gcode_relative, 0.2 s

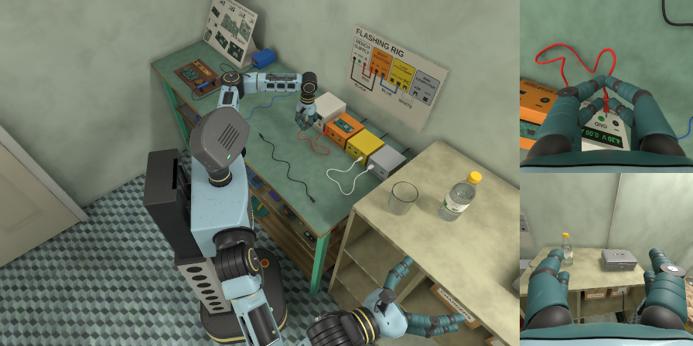R 456 -411 471, 96 28 -7, 29 -94 18, 112, tips 19 -66 131, 19 66 131, -19 66 131, -19 -66 131. L 403 467 87, -5 -6 -100, -81 59 0, 0, tips 18 3 131, 19 -6 132, -19 -10 131, -19 10 131. Base. Camera 153 -582 1157, 1 61 -80, 99 -12 -7

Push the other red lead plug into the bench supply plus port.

T2 G91 G1 X9.3 Y0.2 Z-13.0 A-0.4 B0.5 C-9.7 S0.0
